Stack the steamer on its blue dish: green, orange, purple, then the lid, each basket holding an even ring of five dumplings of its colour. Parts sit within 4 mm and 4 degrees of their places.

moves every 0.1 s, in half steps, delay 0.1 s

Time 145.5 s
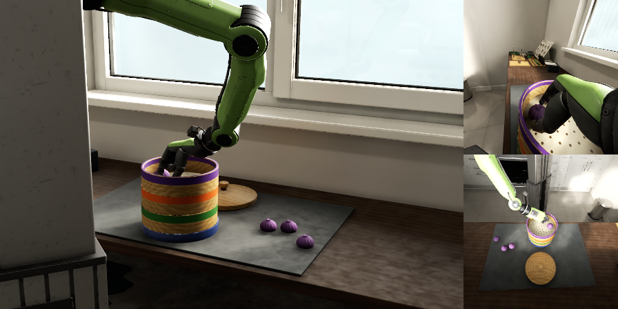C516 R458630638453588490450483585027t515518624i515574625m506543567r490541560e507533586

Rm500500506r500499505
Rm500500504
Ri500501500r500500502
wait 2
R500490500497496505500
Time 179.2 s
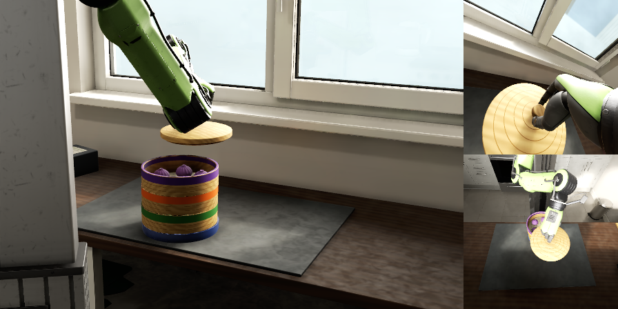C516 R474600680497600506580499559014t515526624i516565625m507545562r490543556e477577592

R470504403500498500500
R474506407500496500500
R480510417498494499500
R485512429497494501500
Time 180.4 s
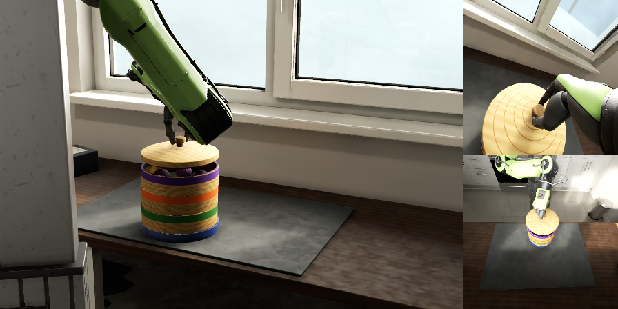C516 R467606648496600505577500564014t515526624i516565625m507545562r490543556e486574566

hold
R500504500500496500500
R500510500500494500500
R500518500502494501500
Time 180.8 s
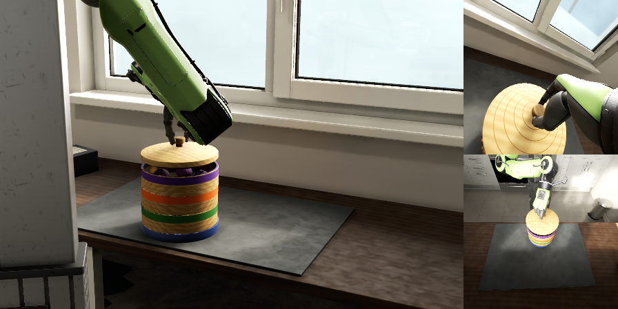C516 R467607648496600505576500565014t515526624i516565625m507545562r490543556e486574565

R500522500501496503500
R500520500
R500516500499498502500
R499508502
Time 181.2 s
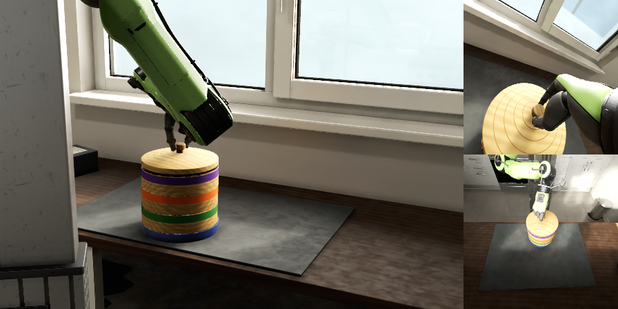C516 R467611648494600505574501567014t515526624i516565625m507545562r490543556e486574563

R498506499t501508498i500493498
Rt500503500i500498500
Rt500499500i500501500
Rt500498500i501502500
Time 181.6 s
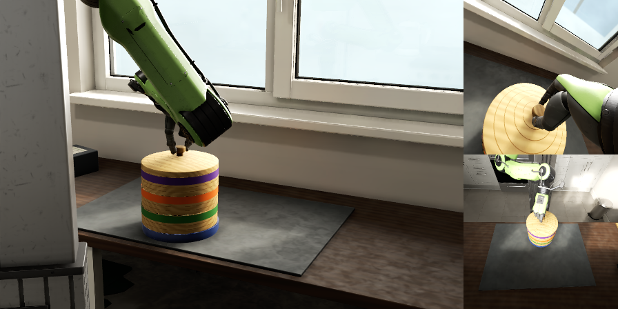C516 R467612648494600505574501567016t515525625i515567626m507545562r490543556e486574563

R500500500t500496500i500503500
Rt500495500i500504500
Rt500493500i500508500m500499505r500498504
Rt500495500m500499506r500499505
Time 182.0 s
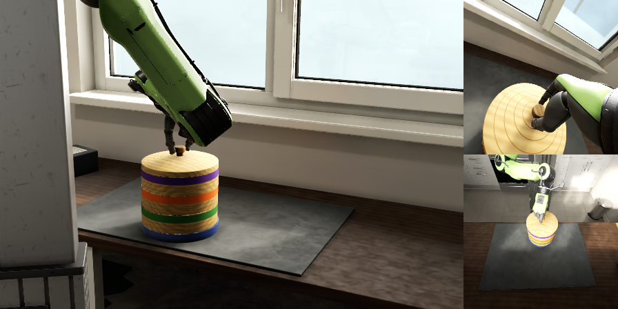C516 R467612648494600505574501567023t515520624i516572626m507544563r490542556e486574563

Rm500501507r500499505
Ri499501500m500500506r500499506
Rm500500505r500499505
Rm500499504r500499504
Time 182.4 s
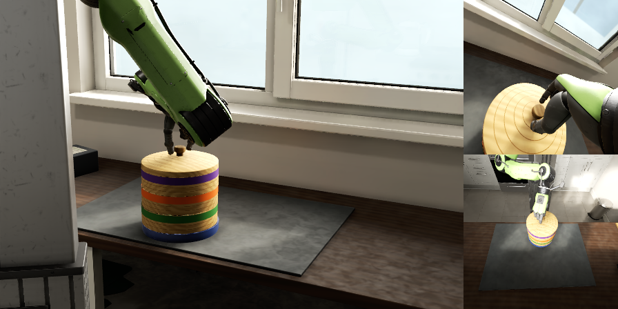C516 R467612648494600505574501567028t515517624i515576626m507544572r490540564e486574563

hold
hold
R502482501501502498500t500493500i500508500
R508462502501506494500t500484500i500516500
R526440502503516490500
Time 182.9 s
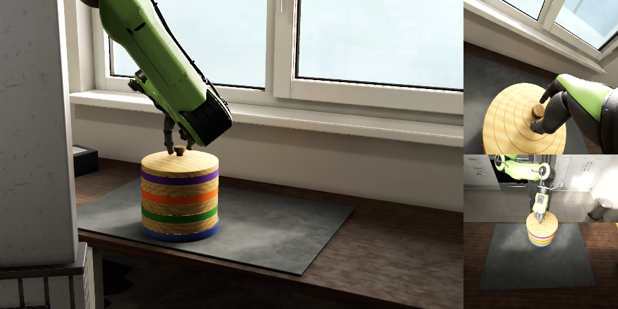C516 R468610648495600505575500567034t515514625i515580626m507543574r490540566e487573564

R544426503506526485500
R555430502508528484500
R557444503510524485500
R549460501509518487500
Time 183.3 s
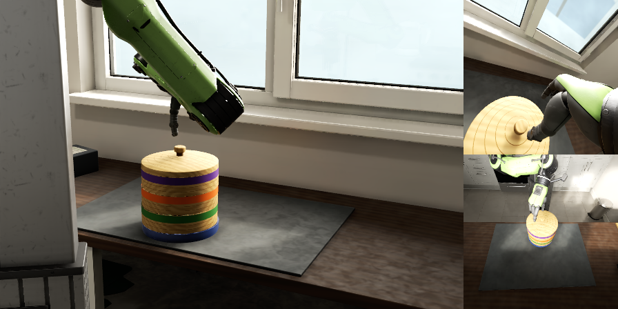C516 R477596649506599510584490553052t515501624i515592626m507543574r490540566e496565571

R536472501507512490500
R522482500504508493500
R513490500
R506496501501502498500
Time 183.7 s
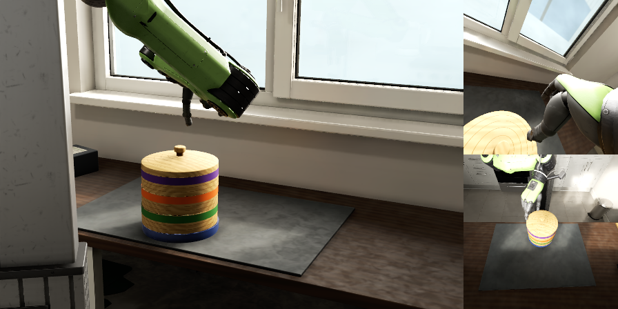C516 R484591649513598514587482545052t515501624i515592626m507543574r490540566e500561573

hold
hold
hold
hold
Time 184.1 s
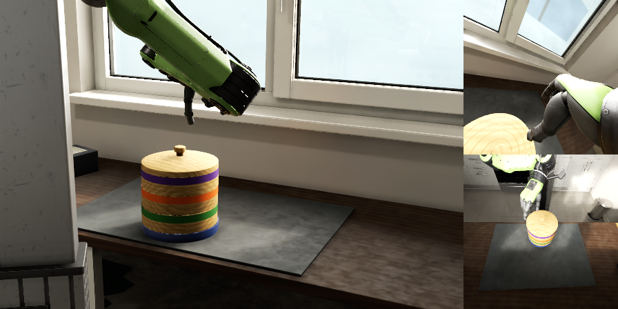C516 R484591650513598514587482545052t515501624i515592626m507543574r490540566e500560573

hold
hold
hold
hold
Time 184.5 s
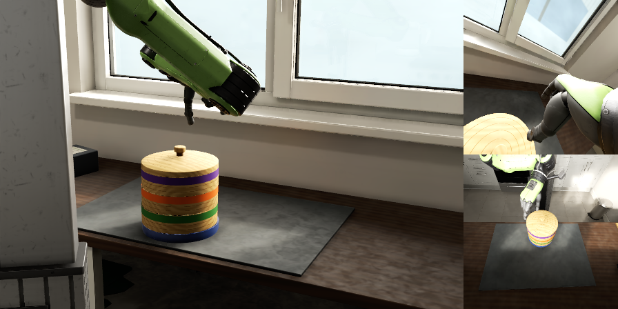C516 R484591650513598514587482545052t515501624i515592626m507543574r490540566e500560573

hold
hold
hold
hold
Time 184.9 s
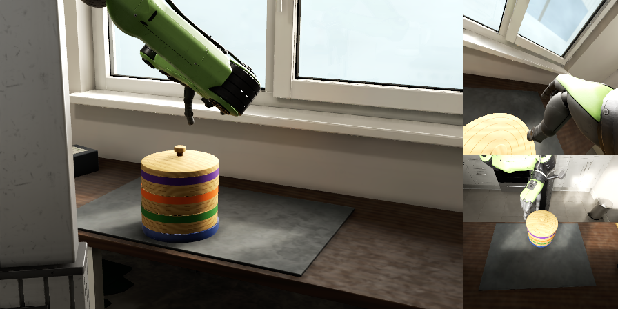C516 R484591650513598514587482545052t515501624i515592626m507543574r490540566e500560573

done
